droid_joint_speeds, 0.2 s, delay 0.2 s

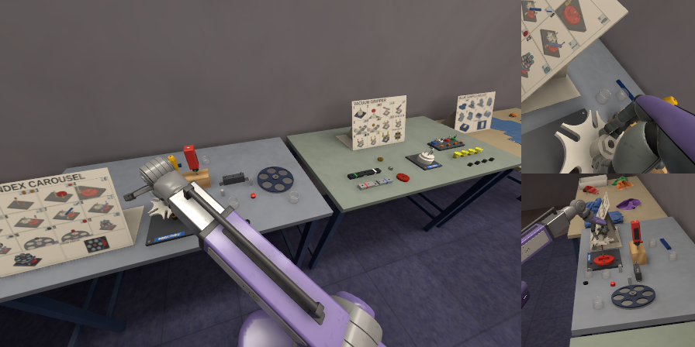R joints -49 108 94 -7 -72 13, 486 494 135, -2 1 -100, 81 59 -1, 25, tips 15 26 122, 24 65 123, 7 67 122, -8 28 64, -17 31 56. Torso joints 507. Base. Camera 39 166 644, 74 -6 -67, -8 -100 0

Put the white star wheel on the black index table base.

[-0.01, -0.01, -0.004, 0.00, 0.01, 0.01, 0.90, 0.000, 0.000, 0.000, 0.000, 0.000, 0.000, 0.000, 0.000, 0.000, 0.000, 0.000, 0.000, 0.000, 0.000, 0.000, 0.000, 0.000, 0.000, 0.00]
